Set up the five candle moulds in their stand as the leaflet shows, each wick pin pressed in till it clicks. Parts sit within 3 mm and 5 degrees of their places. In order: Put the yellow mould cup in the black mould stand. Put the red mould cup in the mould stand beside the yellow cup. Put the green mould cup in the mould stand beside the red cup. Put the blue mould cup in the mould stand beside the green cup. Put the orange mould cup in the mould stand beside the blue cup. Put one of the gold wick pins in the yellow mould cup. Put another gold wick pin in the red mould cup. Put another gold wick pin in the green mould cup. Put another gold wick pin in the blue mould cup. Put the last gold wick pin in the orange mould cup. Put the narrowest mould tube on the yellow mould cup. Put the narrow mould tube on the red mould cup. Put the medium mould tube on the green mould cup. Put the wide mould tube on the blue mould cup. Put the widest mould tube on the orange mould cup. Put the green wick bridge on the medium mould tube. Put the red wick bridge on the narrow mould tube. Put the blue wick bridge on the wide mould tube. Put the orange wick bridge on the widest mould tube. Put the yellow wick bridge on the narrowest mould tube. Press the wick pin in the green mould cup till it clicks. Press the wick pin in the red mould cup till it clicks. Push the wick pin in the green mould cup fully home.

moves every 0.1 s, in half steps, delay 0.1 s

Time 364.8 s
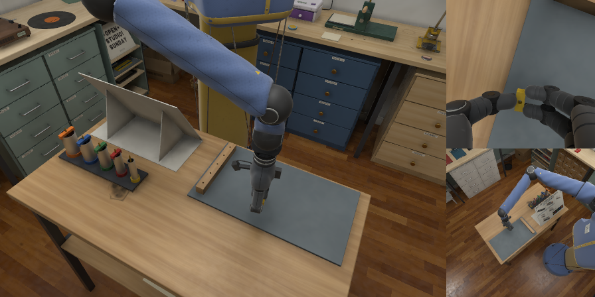C544 R532692396501600499520501598010t500483658i515515660m485514660e444555432

R422484538502464500500e427476518
R424482536502464500500e433474519
R426484536502466500500e434478521
R424484536500466500500
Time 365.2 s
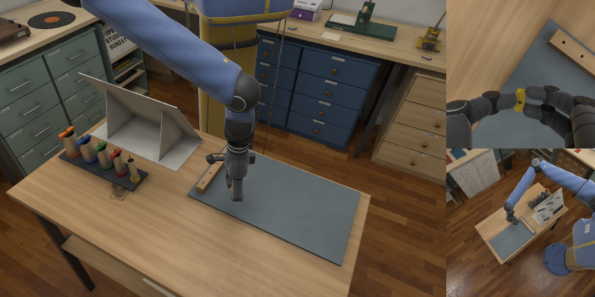C544 R515689404501600500492500600010t500483658i515515660m485514660e427549436

R422486538500464502500
R424484536502464502500
R424484536502466500500
R422482538500464500500
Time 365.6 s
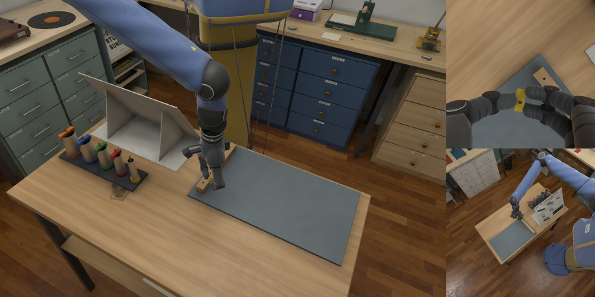C544 R497686412500600500465500594010t500483658i515515660m485514660e411544442

R420482537500464502500
R420484539502466502500
R416484541502466500500e413504559
R414482540500466500500e408510568
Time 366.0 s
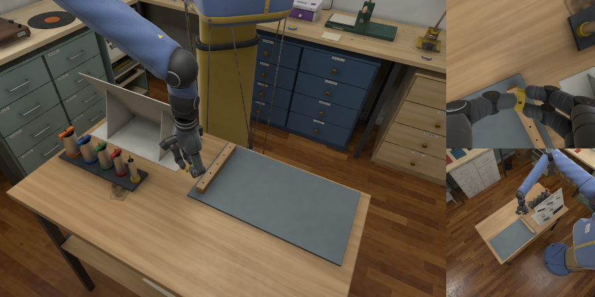C544 R479682420500600500441500580010t500483658i515515660m485514660e394541452

R409482542500466502500e418502567
R409480542500468502500e422494570
R409480544502470500500
R411480542502472500500
